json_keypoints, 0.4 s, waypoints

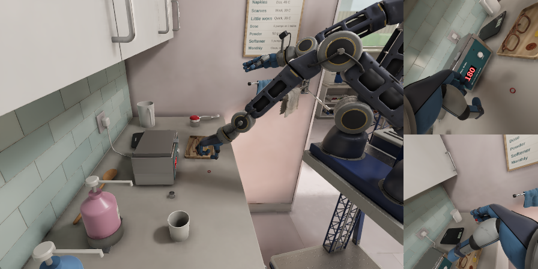R 525 -363 415, 93 -10 -36, -14 -99 -8, 81, tips 13 -10 103, 18 89 104, 3 90 105, -11 90 102. L 731 -222 101, 14 -3 -99, -86 49 -13, 16, tips 14 -20 90, 14 -60 92, 5 -37 62, -8 -34 55. Camera 912 493 562, -20 -88 -44, -98 22 0
{"right": {"points": [413.8, -350.7, 458.4, 532.3, -313.5, 419.6, 517.9, -412.7, 411.1], "thumb": [12.5, -10.3, 103.3], "index": [17.8, 89.0, 104.3], "middle": [3.3, 89.6, 105.3], "ring": [-10.6, 89.9, 102.2]}, "left": {"points": [714.8, -218.8, 219.7, 716.0, -213.5, 98.5, 747.0, -231.1, 103.3], "thumb": [14.1, -19.6, 90.2], "index": [14.3, -59.9, 92.0], "middle": [5.2, -36.5, 62.2], "ring": [-8.4, -33.8, 55.5]}}

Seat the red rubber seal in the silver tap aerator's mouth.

{"right": {"points": [413.4, -350.3, 458.2, 532.0, -313.1, 419.5, 517.6, -412.3, 411.1]}, "left": {"points": [707.6, -262.8, 164.1, 692.7, -253.7, 44.0, 724.1, -271.7, 44.2], "thumb": [14.1, -19.2, 90.7], "index": [13.6, -59.7, 92.3], "middle": [5.3, -36.5, 61.7], "ring": [-8.3, -33.9, 54.9]}}
